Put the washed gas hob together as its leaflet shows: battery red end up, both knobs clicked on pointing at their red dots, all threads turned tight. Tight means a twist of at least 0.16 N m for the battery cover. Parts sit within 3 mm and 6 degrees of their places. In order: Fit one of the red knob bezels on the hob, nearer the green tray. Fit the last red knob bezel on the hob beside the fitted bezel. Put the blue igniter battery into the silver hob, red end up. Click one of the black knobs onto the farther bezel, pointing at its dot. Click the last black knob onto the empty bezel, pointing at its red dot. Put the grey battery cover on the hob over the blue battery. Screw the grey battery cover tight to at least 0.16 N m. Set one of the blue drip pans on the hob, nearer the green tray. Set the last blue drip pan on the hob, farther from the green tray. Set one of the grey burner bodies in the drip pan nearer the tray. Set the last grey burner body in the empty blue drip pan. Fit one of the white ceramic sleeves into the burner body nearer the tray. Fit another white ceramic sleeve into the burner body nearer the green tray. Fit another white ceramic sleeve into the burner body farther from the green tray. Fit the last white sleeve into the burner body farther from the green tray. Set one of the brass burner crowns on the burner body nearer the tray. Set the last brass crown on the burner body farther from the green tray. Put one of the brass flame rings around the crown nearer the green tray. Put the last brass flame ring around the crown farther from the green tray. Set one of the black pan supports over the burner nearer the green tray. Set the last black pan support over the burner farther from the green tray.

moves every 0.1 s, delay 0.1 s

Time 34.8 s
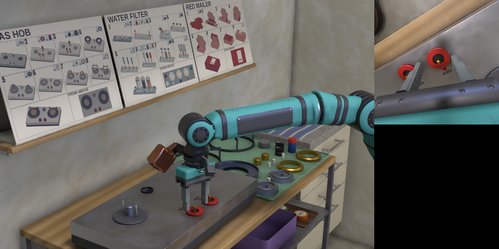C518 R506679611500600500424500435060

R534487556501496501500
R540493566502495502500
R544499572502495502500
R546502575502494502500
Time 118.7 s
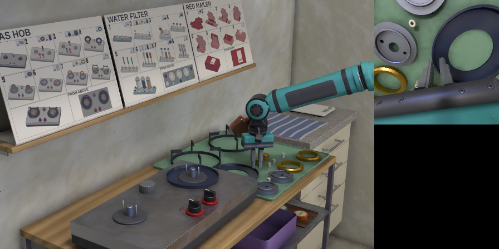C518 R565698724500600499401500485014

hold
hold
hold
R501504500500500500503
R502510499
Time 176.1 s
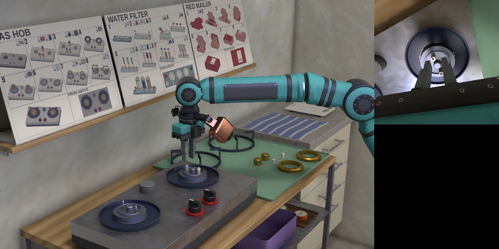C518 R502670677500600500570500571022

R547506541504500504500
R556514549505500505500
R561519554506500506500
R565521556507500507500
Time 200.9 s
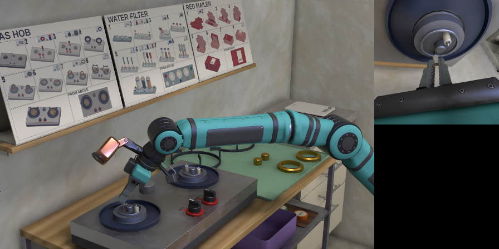C518 R452675607445584500500501400010

R502505500
R502504500
R502503500
hold
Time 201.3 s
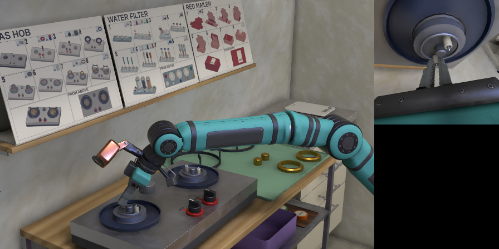C518 R453676607445584500500501400010

R501500501
R501499501
hold
hold
R501499500500500500532
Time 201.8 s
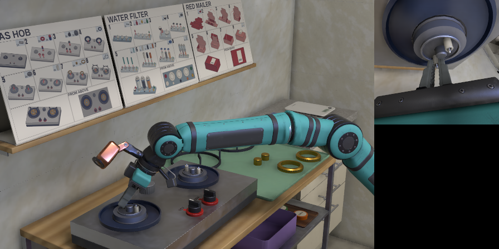C518 R452677607445584500500500400010

hold
hold
hold
hold
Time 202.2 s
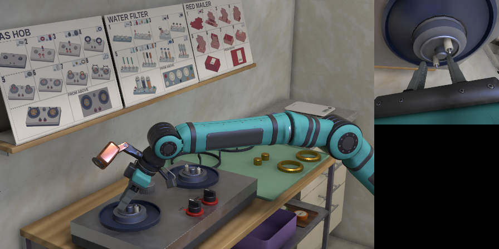C518 R452678607446584500500501400042

hold
R502489501
R503481502
R508472506
R515469512
R527471522499500498500
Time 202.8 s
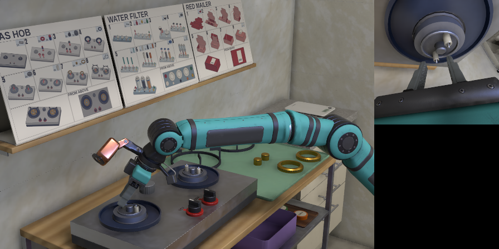C518 R453674607446584500500501400042

R539475532499500497500
R551482542500500495500
R559489550500500495500
R564495555500500494500
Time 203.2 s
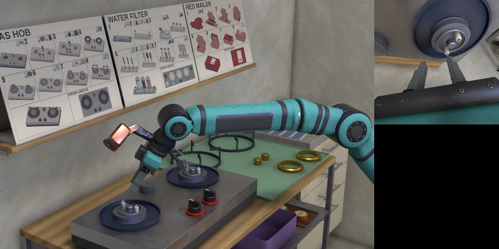C518 R462666615447585500500500400042

R566499558500500493500
R567502560500500492500
R566504561500500491500
R565506562500500491500
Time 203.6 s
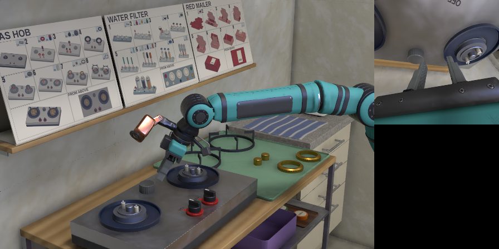C518 R484666634454589500500500400042

R563507564500500491500
R562508564500500490500
R560509566500500490500
R559511566501500490500
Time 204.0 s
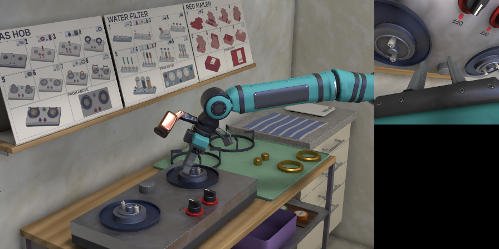C518 R501668651461592499500500400042

R558513567501500490500
R557514568501500490500
R555515569500500490500
R554516570500500490500
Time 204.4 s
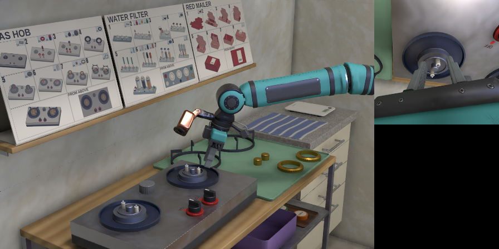C518 R518672671471596500501500400042

R553517570500501490500
R552517571501501490500
R551518571501501491500
R549519572501500491500
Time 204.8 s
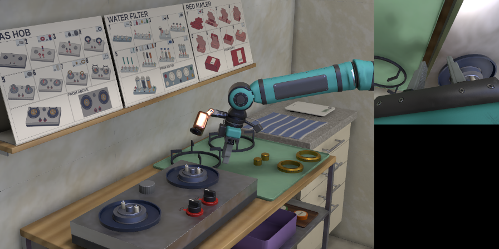C518 R534678693480598499500499400042

R548520572500500491500
R547522572500500491500
R546522572500500492500
R544522572501500493500
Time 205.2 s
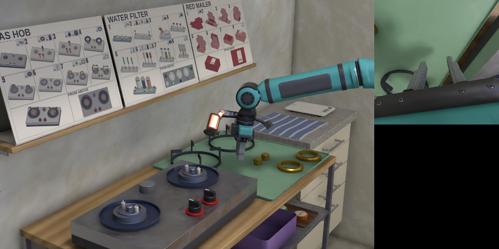C518 R550685717490600499500499400042

R541522569501500493500
R535519561
R529517552501500495500
R524514544
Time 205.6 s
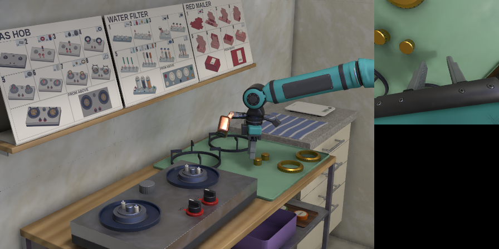C518 R561691735496600499500499400042

R521512538501500497500
R515508527
R509504516
hold
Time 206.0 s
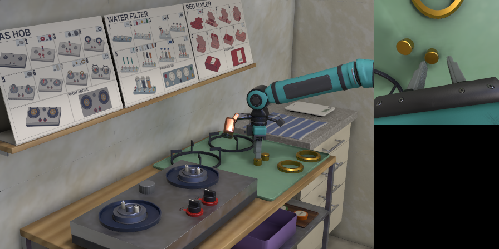C518 R568696748499600500500500400042

hold
hold
R501499500
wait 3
R501499499
hold
hold
R500504499500500500503
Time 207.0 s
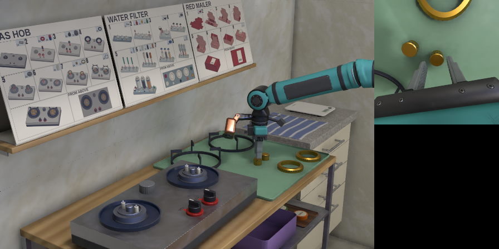C518 R569696749500600500500500400042

R500508499
R500513499
R501516500
R501515500
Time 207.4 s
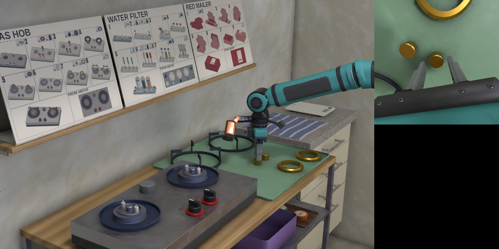C518 R569699749500600500500500400045

R501512500
R501507500
hold
hold
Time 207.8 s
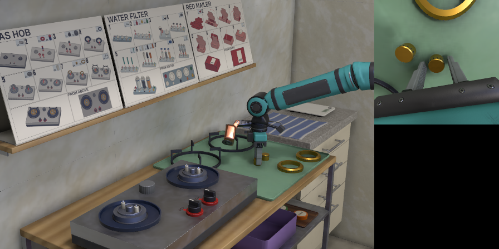C518 R569703749500600500500500400045

hold
hold
R501499499500500500460
R501499499500500500460
R501499499500500500461
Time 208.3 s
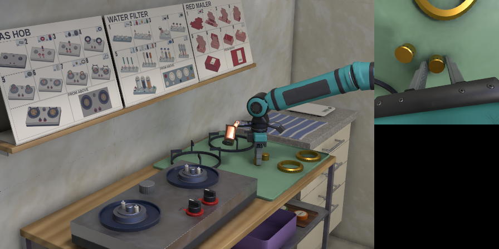C518 R569703749500600500500500400031

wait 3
R496496494
R490492487
R481487477
R474482468
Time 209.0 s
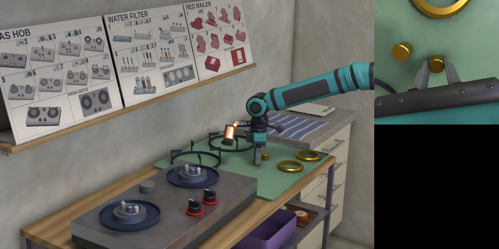C518 R567702747500600500500500400031

R466476458
R460472450
R455469444
R452468441499499501500
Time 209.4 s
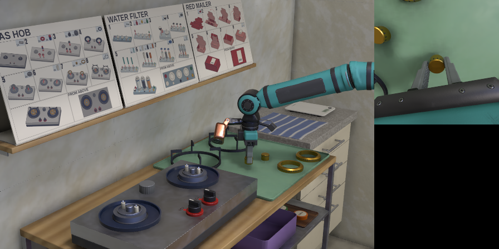C518 R557696735500600501500501400031

R451467440
R450467439
R450467439500499500500
R450467439
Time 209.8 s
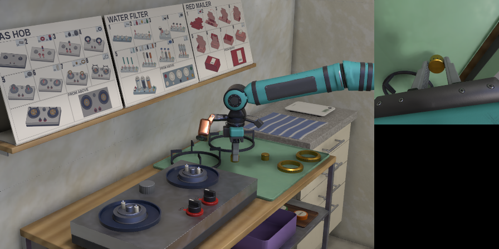C518 R542686717500600500501500400031

R451468439
R451467439
R451467439
R451469440499499501500
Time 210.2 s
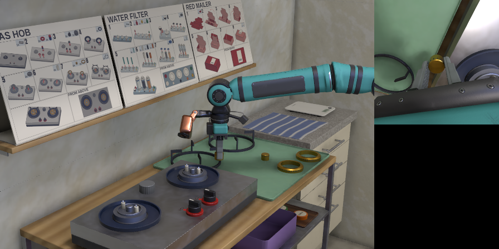C518 R526676698500600501501501400031

R454473443
R457479447
R464489455
R471499463
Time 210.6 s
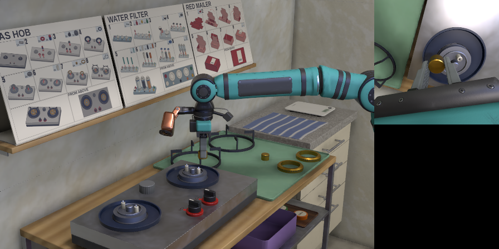C518 R512669681500600500502500400031

R480509475
R488514484
R495512492
hold
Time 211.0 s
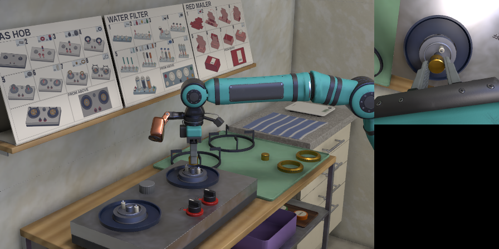C518 R505671672500600500502500400031

hold
hold
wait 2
R501500501
R501502501
